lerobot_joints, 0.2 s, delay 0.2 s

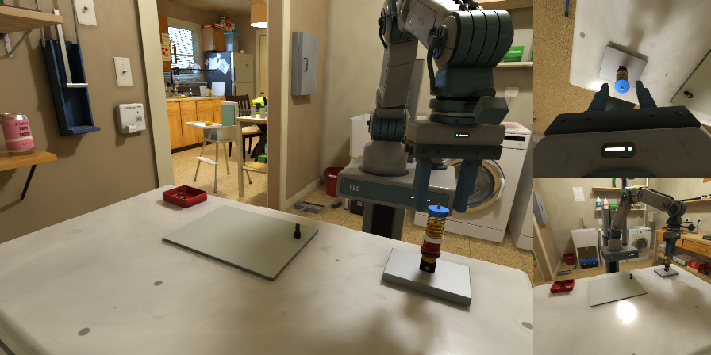R joints -8 39 14 73 -9 69 -2, 641 167 134, 0 0 -100, 41 -91 0, 48. Torso joints 476. Camera 1136 150 307, -83 -48 -30, -50 87 0
{"j1.pos": -7.8, "j2.pos": 38.8, "j3.pos": 13.7, "j4.pos": 73.4, "j5.pos": -9.3, "j6.pos": 68.8, "j7.pos": -2.4, "grip.pos": 44, "t1.pos": 475.5}

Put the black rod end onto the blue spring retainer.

{"j1.pos": -4.2, "j2.pos": 35.8, "j3.pos": 13.7, "j4.pos": 73.5, "j5.pos": -8.5, "j6.pos": 71.6, "j7.pos": -6.3, "grip.pos": 27, "t1.pos": 475.5}
